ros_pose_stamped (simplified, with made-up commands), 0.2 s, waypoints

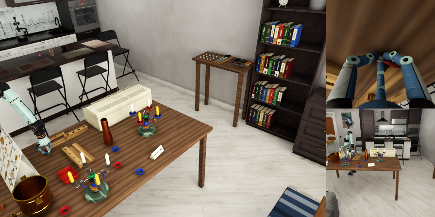R 320 -390 15, 0 -1 -100, -11 99 -1, 16, tips 0 -16 146, 14 8 146, -14 8 146. Base. Camera 160 -2109 1230, 52 68 -52, 77 -64 -6
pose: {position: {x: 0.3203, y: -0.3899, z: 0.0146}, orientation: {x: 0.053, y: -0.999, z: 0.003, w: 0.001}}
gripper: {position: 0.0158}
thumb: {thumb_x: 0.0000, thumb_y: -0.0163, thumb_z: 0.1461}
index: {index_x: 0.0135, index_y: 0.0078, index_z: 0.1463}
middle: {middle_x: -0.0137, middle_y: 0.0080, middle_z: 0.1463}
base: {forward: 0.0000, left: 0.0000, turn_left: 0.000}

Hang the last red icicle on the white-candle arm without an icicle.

pose: {position: {x: 0.3204, y: -0.3900, z: 0.0145}, orientation: {x: 0.053, y: -0.999, z: 0.003, w: 0.000}}
gripper: {position: 0.0000}
thumb: {thumb_x: 0.0000, thumb_y: -0.0056, thumb_z: 0.1414}
index: {index_x: 0.0013, index_y: 0.0008, index_z: 0.1391}
middle: {middle_x: -0.0010, middle_y: 0.0012, middle_z: 0.1396}
base: {forward: 0.0002, left: 0.0001, turn_left: 0.000}
